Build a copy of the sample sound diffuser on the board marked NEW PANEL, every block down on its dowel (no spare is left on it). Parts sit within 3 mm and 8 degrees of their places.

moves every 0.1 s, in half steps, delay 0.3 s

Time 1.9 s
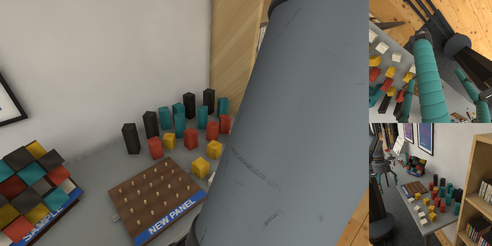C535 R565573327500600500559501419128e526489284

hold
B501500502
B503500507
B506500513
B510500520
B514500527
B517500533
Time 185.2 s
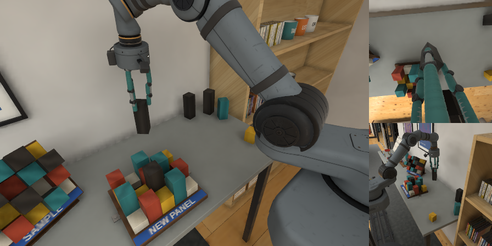C535 R456578395492600504520498598052e508498353

R499472394498464498500
R499472396498466498500
R499474404500466498500
R498478412500470500500
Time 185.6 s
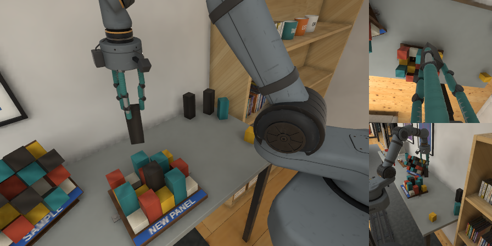C535 R456572372491600502493497600052e512490339

R499488430498476500500
R501498450498482500500
R500508472498490500500
R499512486
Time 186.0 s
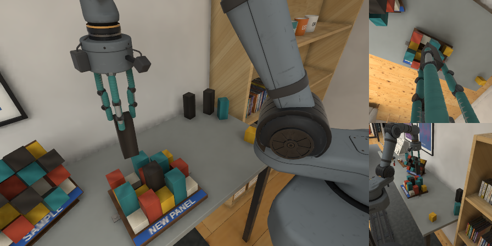C535 R455566352491600500470497595052e516486329

R498508496500498500500
hold
R502500500
hold
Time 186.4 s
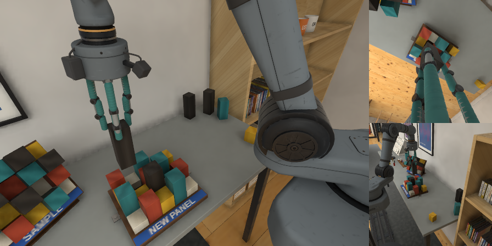C535 R455568347491600499464498593051e516486328

hold
R500500500500492494500
R502500502501486490500
R500500502502490494500
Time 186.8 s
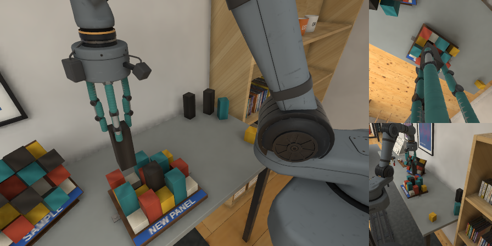C535 R455568347491600499463497593051e516486328

hold
hold
R502498500
hold
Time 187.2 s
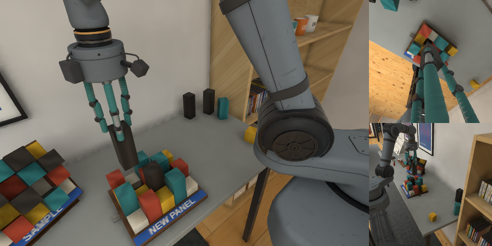C535 R455569347496600499457499590051e513487328

hold
R502500498
hold
hold
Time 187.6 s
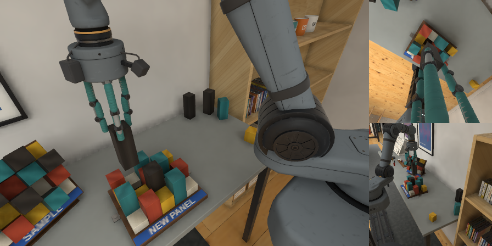C535 R455568347495600499457499590051e514487328

hold
R498500500500500498500
R496504500500500496500
R496508500500500496500
